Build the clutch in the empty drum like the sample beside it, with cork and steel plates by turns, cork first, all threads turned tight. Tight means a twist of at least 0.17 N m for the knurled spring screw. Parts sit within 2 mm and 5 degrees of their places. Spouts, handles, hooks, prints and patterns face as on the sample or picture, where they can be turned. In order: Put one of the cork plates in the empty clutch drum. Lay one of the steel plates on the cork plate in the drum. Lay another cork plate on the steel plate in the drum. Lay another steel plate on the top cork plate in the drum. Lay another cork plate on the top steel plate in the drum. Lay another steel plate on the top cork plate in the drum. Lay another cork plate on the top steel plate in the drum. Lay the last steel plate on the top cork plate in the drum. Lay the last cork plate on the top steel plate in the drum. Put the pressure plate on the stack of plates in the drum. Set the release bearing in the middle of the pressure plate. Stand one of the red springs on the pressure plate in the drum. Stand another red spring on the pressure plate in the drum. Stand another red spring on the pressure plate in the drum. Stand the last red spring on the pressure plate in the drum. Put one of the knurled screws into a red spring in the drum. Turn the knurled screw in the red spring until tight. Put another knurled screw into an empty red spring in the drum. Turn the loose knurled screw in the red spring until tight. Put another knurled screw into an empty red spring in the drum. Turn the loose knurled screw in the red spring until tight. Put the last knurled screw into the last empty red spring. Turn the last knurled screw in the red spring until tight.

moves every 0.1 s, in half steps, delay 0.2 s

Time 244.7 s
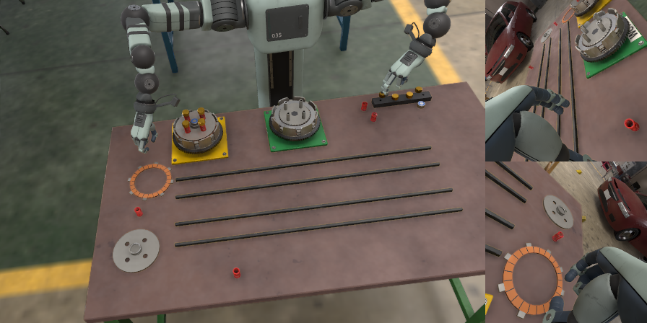C551 R410734460500600500463500407014t514521591i514558592m505537562r492534556e400678546 L601720493499600499583501555075t513505604i520417605m505417605r492466555e644671568

hold
R500522502
R502548504
R502568504
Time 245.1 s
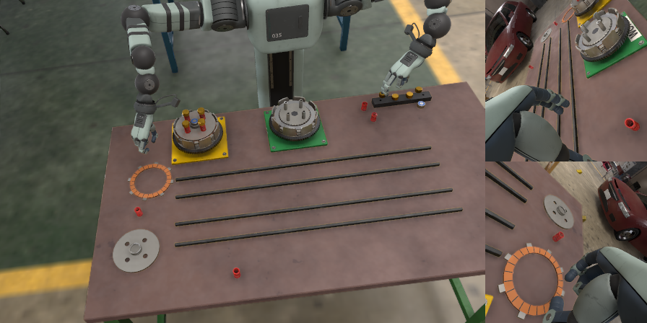C551 R410735459500600500463500407014t514521591i514558592m505537562r492534556e401678546 L601720492499600500583501555075t513505604i520417605m505417605r492466555e644671568

R502574502
R500566500
R500550502
R500526502
